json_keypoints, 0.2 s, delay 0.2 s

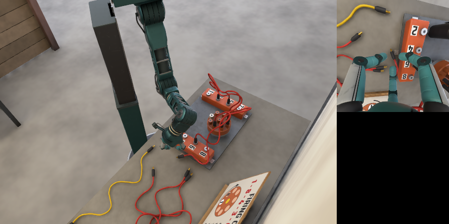R 42 -351 139, 3 21 -98, 98 20 7, 33, tips 0 -25 153, 22 13 153, -22 12 153. Base. Camera -83 -1002 1180, 12 63 -77, 96 -27 -8
{"arm": {"points": [38.0, -376.1, 256.7, 15.6, -356.2, 137.5, 67.7, -345.6, 141.4], "thumb": [0.0, -24.8, 152.6], "index": [21.8, 12.6, 152.7], "middle": [-21.6, 12.5, 152.5]}, "base": [0.0, 0.0, 0.000]}

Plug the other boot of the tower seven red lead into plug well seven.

{"arm": {"points": [60.2, -424.5, 200.1, 36.2, -381.9, 87.3, 90.0, -380.8, 89.1], "thumb": [0.0, -24.9, 152.5], "index": [22.2, 12.7, 152.6], "middle": [-22.1, 12.6, 152.5]}}
